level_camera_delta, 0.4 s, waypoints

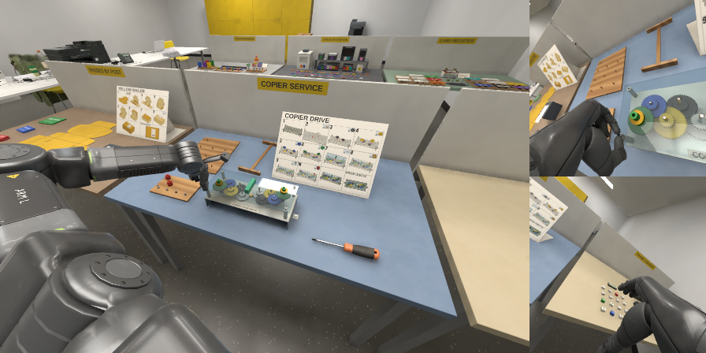R 567 374 -17, 24 91 35, 51 -42 75, 96, tips 15 -12 123, 21 106 124, 4 106 125, -13 107 122, -28 104 102. L -232 496 543, -1 100 -5, 25 -4 -97, 0, tips 17 -35 107, 19 -53 109, 7 -44 67, -10 -42 60, -22 -41 54. Base. Head 37 38. Camera 596, -1 64 77, 100 2 0

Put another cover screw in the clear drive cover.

R500500500t500500500r500500500 L501502500501516500501t500496498i500503498m500500500r500500500l501500499 B500500500
